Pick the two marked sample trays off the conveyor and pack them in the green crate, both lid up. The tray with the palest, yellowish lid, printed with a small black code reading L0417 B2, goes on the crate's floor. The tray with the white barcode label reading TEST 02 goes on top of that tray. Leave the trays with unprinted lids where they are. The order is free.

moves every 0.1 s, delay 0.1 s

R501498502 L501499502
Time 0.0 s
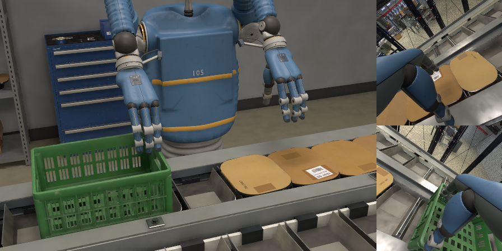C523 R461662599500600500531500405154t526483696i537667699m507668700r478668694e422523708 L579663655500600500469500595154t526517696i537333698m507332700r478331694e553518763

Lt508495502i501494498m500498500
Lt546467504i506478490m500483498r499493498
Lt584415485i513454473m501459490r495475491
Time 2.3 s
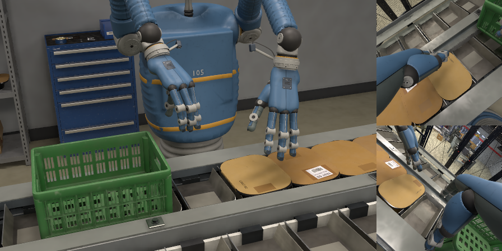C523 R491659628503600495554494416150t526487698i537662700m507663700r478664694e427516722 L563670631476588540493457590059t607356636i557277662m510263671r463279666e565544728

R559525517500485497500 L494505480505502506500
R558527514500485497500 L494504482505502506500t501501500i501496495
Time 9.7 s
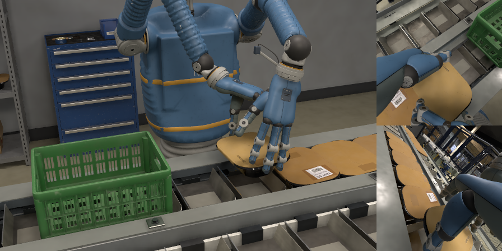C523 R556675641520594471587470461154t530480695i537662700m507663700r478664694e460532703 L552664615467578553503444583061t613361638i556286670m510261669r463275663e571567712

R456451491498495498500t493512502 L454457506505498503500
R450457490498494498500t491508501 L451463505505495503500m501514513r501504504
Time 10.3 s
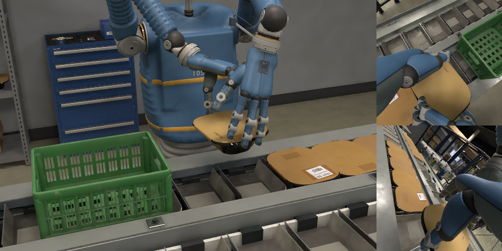C523 R530653638523593470588467465152t538484696i537662700m507663700r478664694e420524708 L530642613460577550495444583061t613361638i556286670m510262670r463275662e560560716

R454475487498494498500 L464476504506487506500m501513512e500515492
R456478486497494498500t485509501 L465479504506487506500e498517490
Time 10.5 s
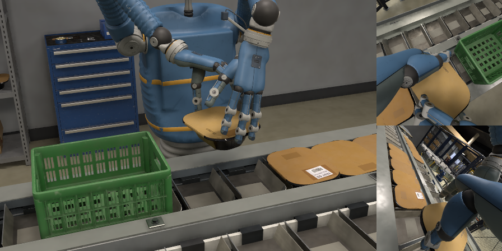C523 R520648636525592470588465468153t537484696i537662700m507663700r478664694e403527708 L523637612455576547488443581061t613361638i556286670m510262670r463275662e560559717

R457480483497494498500t485509501 L466481503507487506500e498520490
R456482482497494498500t485509501 L465482502507486507500e496521487
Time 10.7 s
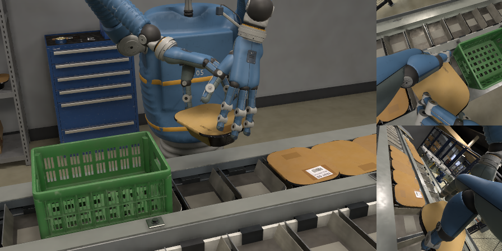C523 R512645634527592470589465470153t535484696i537662700m507663700r478664694e387533708 L517633611449574544482442579061t613361638i556286670m510261670r463275662e559557718

R456482481497494498500t486510501e422571491 L464484502507487507500m501513512e496523486
R455484480497494498500e429576493 L463485501507486508500e497524485
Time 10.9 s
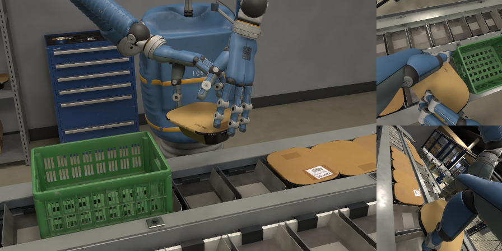C523 R504642631528591470589464473154t533483696i537662700m507663700r478664694e373541708 L512630609444573540476440576061t613361638i556286670m510261669r463275662e558557718

R453485479497494497500e436580494 L462485500507485509500e495524486
R450486475497494497500e443583495 L461486499507483511500r500504504e495521487
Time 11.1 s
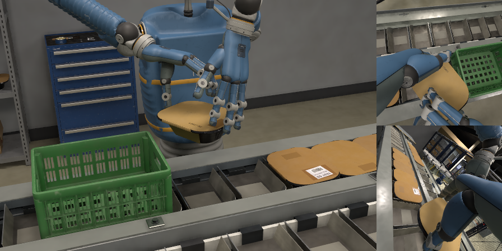C523 R495640628529591471590463475154t530482696i537662700m507663700r478664694e360552709 L506627607439571536470438573061t613361638i556286670m510261669r463275662e556557718

R447489471497494497500e453581495 L459487498506483513500e497517490
R446491469497494497500e466572495 L458489498505482514500e501512492
